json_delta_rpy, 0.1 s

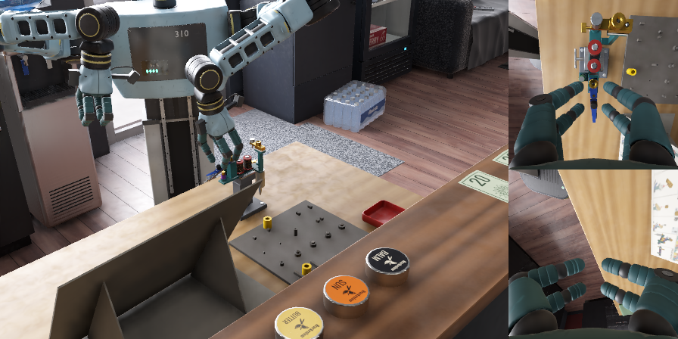R 429 -173 1120, 5 -20 -98, 96 26 0, 18, tips 19 -17 109, 19 17 109, -19 17 109, -19 -17 109. L 376 104 989, -11 15 -98, 81 58 0, 26, tips 19 21 131, 19 -21 131, -19 -21 131, -19 21 131. Base. Camera 1593 21 1639, -86 11 -49, 14 99 -3

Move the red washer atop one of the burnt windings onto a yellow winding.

{"right": {"position": {"x": -0.2, "y": 0.3, "z": 0.1}}, "left": {"position": {"x": -2.9, "y": -0.5, "z": 3.7}, "rotation": {"roll": -0.8, "pitch": -0.2, "yaw": -8.2}}}
